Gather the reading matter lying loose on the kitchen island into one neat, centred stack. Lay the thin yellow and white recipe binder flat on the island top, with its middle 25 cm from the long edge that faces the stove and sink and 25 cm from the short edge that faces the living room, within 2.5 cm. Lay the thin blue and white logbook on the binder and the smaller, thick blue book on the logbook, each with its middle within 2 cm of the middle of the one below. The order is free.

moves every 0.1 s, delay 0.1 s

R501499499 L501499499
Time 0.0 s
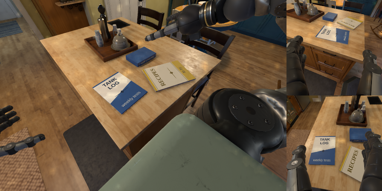C551 R514548362431549554562500579126t500425645i523574647m500574647r477574647e621551296 L410580283547531582587499451126t500576645i523426647m500426647r477426647e380587154

R497502501500501500500 L500499499507504512500t500496500i500504500m500504500r500504500
R491508505499502499500 L500500499517511529500t500492500i500508500m500508500r500508500
R483515511498503498500 L500500499523515540500t500490500i500510500m500510500r500510500
R476522518498505497500 L500499499525516543500t500489500i500510500m500510500r500510500
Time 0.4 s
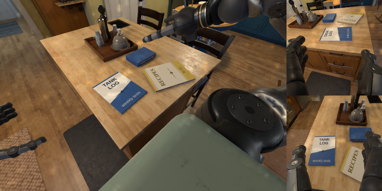C551 R511550364433550555563500577126t500425645i523574647m500574647r477574647e620550299 L410580283547531583577531444121t500570645i523432647m500432647r477432647e380586153

R471528522497507496500 L500499499525517544500t500491500i500510500m500510500r500510500
R468531523497508496500 L500500499525517544500t500492500i500511500m500511500r500511500
R466531522497508496500 L500500499525516544500t500494500i500511500m500511500r500511500
R466532520497508495500 L501499499525516544500t500494500i500511500m500511500r500511500
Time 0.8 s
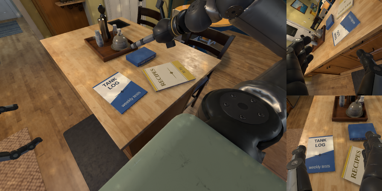C551 R496565375443557559571500570126t500425645i523574647m500574647r477574647e606546324 L410580282547531582515590458095t500559646i523446647m500446647r477446647e379582151

R466533518497509495500 L501499498525517544500t500494500i500511500m500511500r500511500
R466534517496509495500e441518552 L501499498525517544500t500493499i500511500m500511500r500511500
R468532513497508495500e448507539 L501500499523515540500t500492499i500512500m500512500r500512500e499496499
R472528510498507496500e456495528 L501499499521513535500t500490500i500512500m500512500r500512500
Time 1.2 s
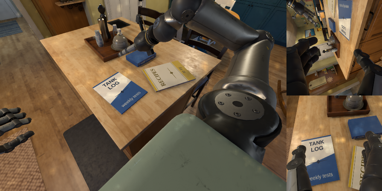C551 R482580383454564561579498561126t500425645i523574647m500574647r477574647e584551345 L411580282547531582449586496075t500552645i523459647m500459647r477459647e379579150

R476522509498507496500e462490520 L500499498518512531500t500490500i500512500m500512500r500512500
R474526510497507496500e457489520 L501499497520513534500t500490500i500505500m500505500r500505500
R469532513497508496500e452491519 L501499498523515540500t500490500i500505500m500505500r500505500
R465534516497508495500e447490517 L500500499524516543500t500490500i500504500m500504500r500504500
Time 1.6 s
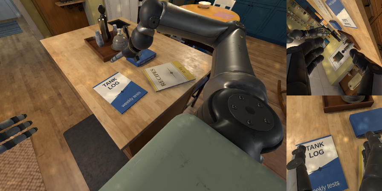C551 R470592388465569563585496553126t500425645i523574647m500574647r477574647e566547354 L411580282547531583416545531056t500542645i523469647m500469647r477469647e379577149

R464535517496508495500e445485513 L500499500525517544500t500489500
R465533517497508496500e444484509 L500499499525516544500t500496499i500503499m500503499r500503499
R466533518497508496500e442484505 L501499498525516544500t500499500i500501500m500501500r500501500
R471534516497507496500e448487501 L502499498526517544500t500498500
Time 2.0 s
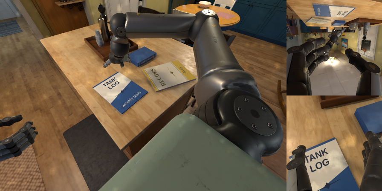C551 R455607396478575563590491542126t500425645i523574647m500574647r477574647e542540358 L411580282547531583422472555044t500534645i523473646m500473646r477473646e379575148

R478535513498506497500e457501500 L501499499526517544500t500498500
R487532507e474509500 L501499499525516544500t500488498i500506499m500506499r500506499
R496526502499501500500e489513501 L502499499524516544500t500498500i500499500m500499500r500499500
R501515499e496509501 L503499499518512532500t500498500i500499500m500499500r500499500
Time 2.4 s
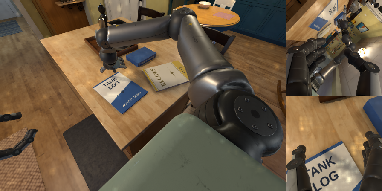C551 R449620400484577562592489537126t500425645i523574647m500574647r477574647e531540358 L411580282547531583466420550037t500529645i523475646m500475646r477475646e379573147

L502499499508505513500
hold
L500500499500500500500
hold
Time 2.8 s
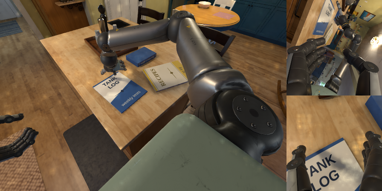C551 R448622400484577562592489537126t500425645i523574647m500574647r477574647e530543358 L411580282547531583487410541039t500529645i523473647m500473647r477473647e379572147

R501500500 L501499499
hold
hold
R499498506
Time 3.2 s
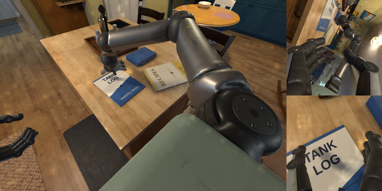C551 R448623400484577562592489537126t500425645i523574647m500574647r477574647e530543358 L411580282547531582487410542039t500529645i523473647m500473647r477473647e379572147

R497498513
R496501520
R495506524
R497513517
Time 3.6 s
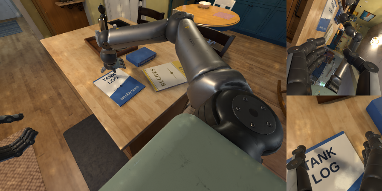C551 R447623407484577562592489537126t500425645i523574647m500574647r477574647e529543358 L411580282547531582487410542039t500529645i523473647m500473647r477473647e379572147

R499519507
R501518498
R501514492
R498507486500499501500
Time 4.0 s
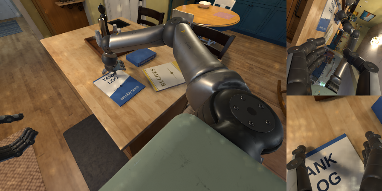C551 R446631408484577562592489537126t500425645i523574647m500574647r477574647e527548358 L411580282547531582487410542039t500529645i523473647m500473647r477473647e379572147

R495501482500497501500
R490500478500493500500
R484500476500490500500
R481500475500489500500
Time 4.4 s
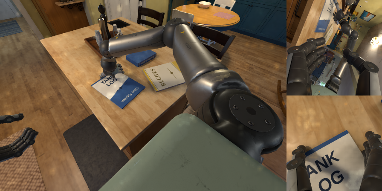C551 R441632400478577560588490546126t500425645i523574647m500574647r477575646e526548358 L411580282547531582487410542039t500529645i523473647m500473647r477473647e379572147

R481500475500489500500
R481500475500488500500
R482499475500489499500r500498501 L501500500
R483499473500489500500 L499504502501503501500
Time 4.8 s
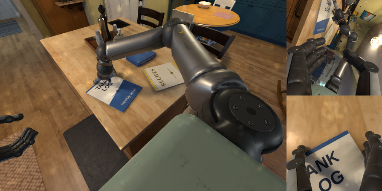C551 R432632389468577555580490560126t500425645i523574647m500574647r477575646e524548358 L411580282547531582487410542039t500529645i523473647m500473647r477473647e379572147

R484500473500489500500 L495510505503506501500
R485500473500488500500 L491518509504510501500
R486499472500488500500 L489524512505513502500
R489500471500489500500r500498501e495496499 L488527514506515503500
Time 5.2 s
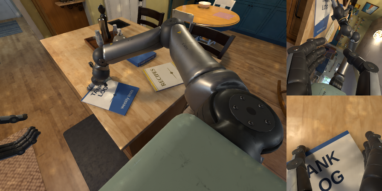C551 R425632378459577549568490572126t500425645i523574647m500574647r477575646e523548358 L407587286558527577494408538039t500529645i523473647m500472647r477472647e377581155

R490500470500489500500 L487528515506516503500
R491500470500489500500r500497501 L488527514506516503500
R491500470500489500500t500499500 L488527514506515503500
R493500470500489500500 L488527514506515503500
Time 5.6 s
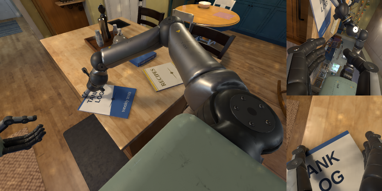C551 R421632366453577543557490581126t500425645i523574647m500574647r477574647e522546357 L402598291572523565504405530039t500529645i523472647m500472647r477472647e375587168

R494499469500489500500 L488526515506516503500
R496499469500488500500 L488526515506516503500
R497499470500489501500 L488526514506515503500
R499499476500491501500t500501500 L491520511505512503500
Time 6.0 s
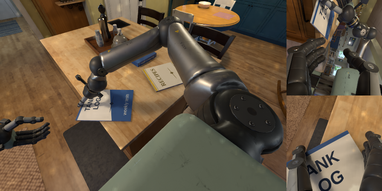C551 R418632351446577534541490591126t500423645i523574647m500574647r477574647e521547357 L396611298586520546513402517039t500529645i523472647m500472647r477472647e369581196

R501499481500493500500 L494514509503509503500
R502499483500494500500 L495512508503507503500
R501499481500494500500 L494512507503507503500
R501500477500492500500 L494511506503507502500
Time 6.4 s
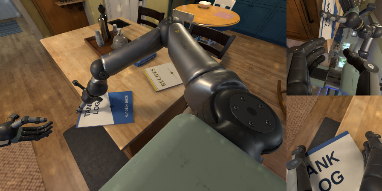C551 R418632343443577528532489594126t500424645i523574647m500574647r477574647e521547357 L393618302591520536518402510039t500529645i523472647m500472647r477472647e369570215

R501499471500490500500t500501500 L495509504503506502500
R502499469500489500500 L498506501
R501499470500490500500 L500502499500501501500
R501499475500492500500
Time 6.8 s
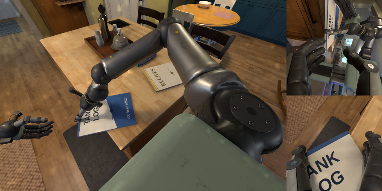C551 R419632332439577520519489598126t500425645i523574647m500574647r477574647e521547356 L391620303592521532520402506039t500529645i523472647m500472647r477472647e371565222

R501499482500494501500
Rt500499500 L502500499
R501500498499499500500
Rr500499500
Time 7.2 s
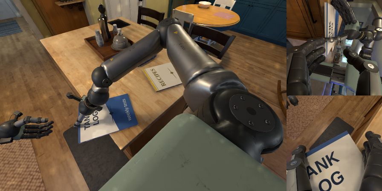C551 R419632326438577516512489599126t500424645i523574647m500574647r477573647e520547357 L391621303593521532520402506039t500529645i523472647m500472647r477472647e371565223

R501499499500500500500
hold
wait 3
L503498498
R502499499 L504498498
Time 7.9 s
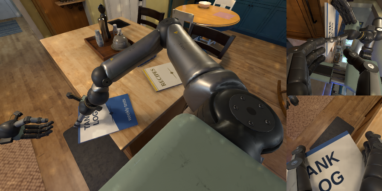C551 R419632326438577516512489599126t500424645i523574647m500574647r477573646e520547356 L391621303593521532520402507039t500529645i523472647m500472647r477472647e371565223

hold
Rr500500501
hold
R501499499
R498496500r500499500
R493490503
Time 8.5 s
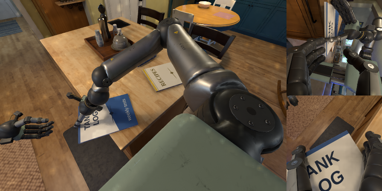C551 R419632326438577516512489599126t500424645i523574647m500574647r477575647e521547357 L392620303593521532520402507039t500529645i523472647m500472647r477472647e371566222

R491479505
R493464504e498476497
R504459507500502500500r500501500 L504501499500500499500e500503500
R521466516500507500500 L509506500501500498500e500509497
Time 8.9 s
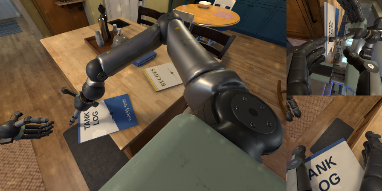C551 R416620328438577516512490599126t500424645i523574647m500574647r477573647e521539355 L392621303593521532520402506039t500529645i523472647m500472647r477472647e371566221

R535479526500512500500 L515512502501499497500e501516496
R541490533500514500500 L520517505501499496500e503520496
R543499535500515500500 L523519506501499496500i500501500m500501500r500501500e504521496
R544502535500516500500 L524519506501499496500t500496499i500502499m500502499r500502499e504521497
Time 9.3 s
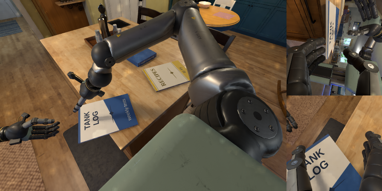C551 R430613340441577526529490595126t500424645i523574647m500574647r477574647e536536357 L398626305593515532515401505039t500529645i523472647m500472647r477472647e371573219

R544501535500515500500 L524516507502499497500t500499500i500501500m500501500r500501500e504519496
R544500534500515500500 L526513507501499498500t500497500i500501500m500501500r500501500e504517496
R545500534500515500500 L526507507501499498500t500493499i500504500m500504500r500504500e504515498
R544500532500515500500 L524503507t500500501i500501500m500501500r500501500e504511500
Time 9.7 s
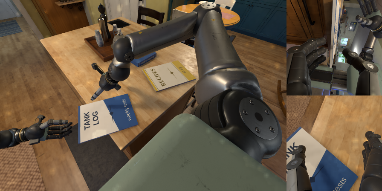C551 R447613354447576537547490587126t500424645i523574647m500574647r477574647e550537356 L407632307594511533511401504037t500528645i523474646m500474646r477474646e372579217

R545501532500516500500 L522502507t500499500i500502500m500502500r500502500
R545501532500516499500 L520502506t500497500i500504500m500504500r500504500
R545501531500515499500 L518502505t500495500
R545500531500515500500 L516501504i500504500m500504500r500504500
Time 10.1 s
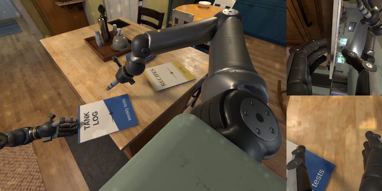C551 R468614370459577549568491572126t500424645i523574647m500574647r477574647e570542351 L418634311594510534510401503030t500524645i523477646m500477646r477477646e374584217

R546500530500515500500 L512500503t500496500i500504500m500504500r500504500
R546500530500515500500 L506500501t500496500i500504500m500504500r500504500
R546500530501515500500 Lt500496500i500504500m500504500r500504500
R545500530501515500500 Lt500496500i500504500m500504500r500504500
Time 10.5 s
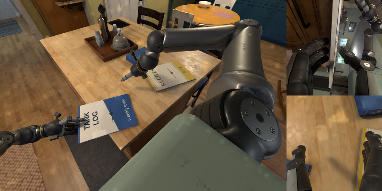C551 R488615384470577557583491556126t500424645i523574647m500574647r477574647e584548345 L422635313594510534510401503020t500519645i523482646m500482646r477482646e374585217

R545500530500516500500 Lt500496500i500504500m500504500r500504500
R546500530500516500500 Lt500496500i500504500m500504500r500504500
R545500530500515500500 Lt500496500i500504500m500504500r500504500
R545500531500515500500 Lt500496500i500504500m500504500r500504500
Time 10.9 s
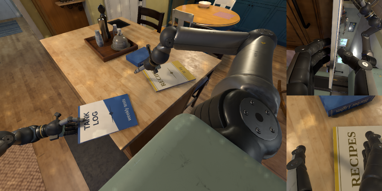C551 R508615398484577562593491535126t500424645i523574647m500574647r477574647e593551338 L422635313594510534510401503011t500515645i523486646m500486646r477486646e374585217

R545500531500515499500 Lt500496500i500505500m500505500r500505500
R545499531501515499500 Lt500496500i500505500m500505500r500505500
R545499531501516500500 Lt500498500i500499500m500499500r500499500
R544499531500515500500 Lt500491496i500504498m500504498r500504498
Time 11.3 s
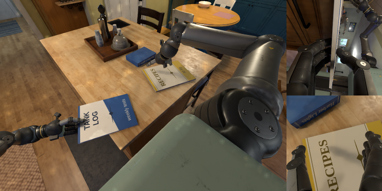C551 R528616412498577564599491514126t500424645i523574647m500574647r477574647e596553335 L422635313594510534510401503005t500513645i523490647m500490647r477490647e374585217

R544499532500515500500 Lt500481490i500510495m500510495r500510495
R544500532501515500500 Lt500474484i500516493m500516493r500516493
R541503530501514500500
R537509527500513500500
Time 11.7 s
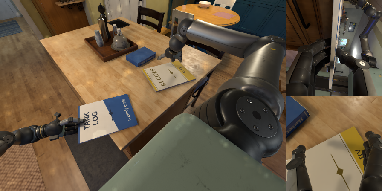C551 R545616425510577563599492494126t500424645i523574647m500574647r477574647e596553335 L422635313594510534510401503003t500510644i523490646m500490646r477490646e374585217

R527515519501510500500 Li500515493
R513520508 Lt500476486
R503516500
R500507498
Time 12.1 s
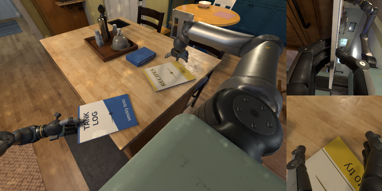C551 R557624434519577561598492480126t500424645i523574647m500574647r477574647e594553337 L421635312594510534510401503002t500510644i523490646m500490646r477490646e374585216

R499501498500500500500
hold
hold
hold
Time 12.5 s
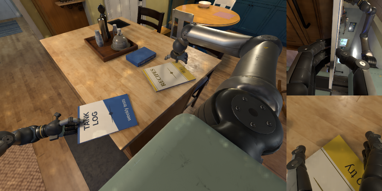C551 R557625434519577561598492480126t500424645i523574647m500574647r477574647e594553337 L421635313594510534510401503002t500510644i523490646m500490646r477490646e374585217

hold
R499498498 L499499498
R498497498
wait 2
R500499498
hold
Rt500497498i500504498m500504498r500504498
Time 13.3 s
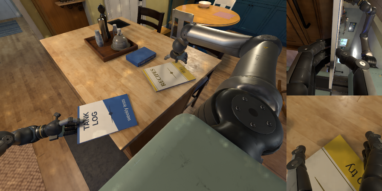C551 R556625433519577561598492480126t500424645i523574647m500574647r477574647e594553337 L421635312594510534510401503002t500510644i523490646m500490646r477490646e374585217

Rt500488492i500513493m500513493r500513493
Rt500479486i500522487m500522487r500522487
Rt500477482i500524484m500524484r500523485
Rt500482485i500518487m500518487r500517487
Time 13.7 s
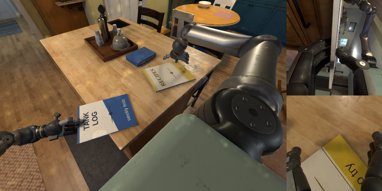C551 R556625433519577561598492480126t500408635i523593636m500593636r477593636e594553337 L421635312594510534510401503002t500510644i523490646m500490646r477490646e374585217

hold
hold
hold
R500505499t500501501i500498501m500498501r500498501 L500493498501500498500
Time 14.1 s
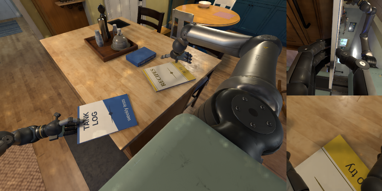C551 R556625433519577561598492480126t500398625i523601629m500601629r477601630e594553337 L421635312594510534510401503002t500510644i523490646m500490646r477490646e374585217

R500511499i500499501m500499501r500499501 L500487498501500497500
R499516499t500507506i500497503m500497503r500497503 L500479499502500495500
R498517498t500502502i500499501m500499501r500499500 L500473499503500493500
R497515494t500503502i500497502m500497502r500497502 L500471499503500491500
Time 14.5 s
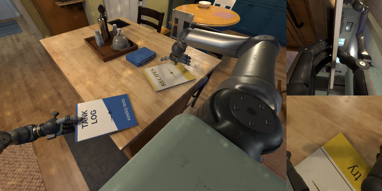C551 R556632433519577561598491480126t500402628i523599631m500599631r477598632e593554338 L421627312594503534503400501002t500510644i523490646m500490646r477491646e373585214

R495510491t500499499i500501499m500501499r500501499 L500469499503500491500
R491505488500499500500i500501499m500501499 L500469498504500491500
R486500487500498500500i500501499m500501499 L501472498504500491500t500474484i500513495
R479499487500497500500 L501478498503500493500
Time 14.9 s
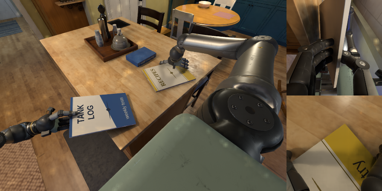C551 R552635430518577561598491481126t500401628i523599631m500599631r477600630e593554338 L421614312594490534491400497003t500512645i523491645m500491645r477491645e373587211

R472499489500497500500t500499500 L500483499502500495500
R469499490500497500500r500498501 L499491499
R469499490500497500500
R470499489500496500500r500498501 L500499498500500498500
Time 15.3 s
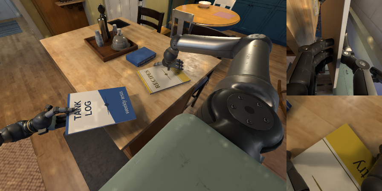C551 R542635426516577562599491486126t500400627i523599631m500599631r477599630e590554341 L421610313593487534487401495003t500512645i523492645m500492645r477492645e373588210

R470499489500496500500r500499501
R470499489501496500500 Lt500472483i500512496m500512495r500512495
R469499489501497501500t500501500 L501499499501500499500
R470499488500497501500e482495512
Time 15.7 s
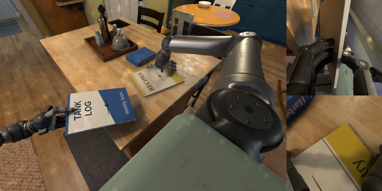C551 R527635421512577563599491492126t500400628i523599631m500599631r477600630e583554345 L421610312593486534486401495003t500512645i523491645m500491645r477492645e374589210

R470499487500496500500e481495511
R470499486500496500500r500497502
R471500486500497500500
R472499486500497500500r500497502 L500499498
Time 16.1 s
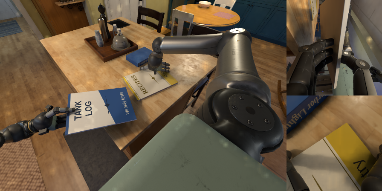C551 R514635416508577563600491498126t500401627i523599631m500599631r477599630e575553350 L421610313593485534486401495003t500512645i523491646m500492645r477492645e374589210

R471499486500496500500r500497502
R471499486500496500500
R472499485501497501500
R472499484501497501500t500500501
